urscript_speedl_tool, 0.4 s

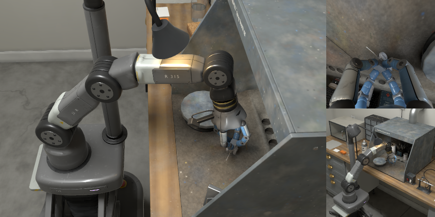R 189 690 519, 28 95 -15, 54 -3 84, 16, tips 0 -16 122, 13 0 121, 0 13 121, -14 0 121. Camera 737, 0 74 68, 100 -1 0

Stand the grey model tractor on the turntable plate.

speedl(in_tool([0.040, 0.142, -0.105, 0.09, -0.41, -0.01]), a=5)
rq_move(252)
set_thumb([0.000, 0.000, 0.000])
set_index([0.000, 0.000, 0.000])
set_middle([0.000, 0.000, 0.000])
set_ring([0.000, 0.000, 0.000])
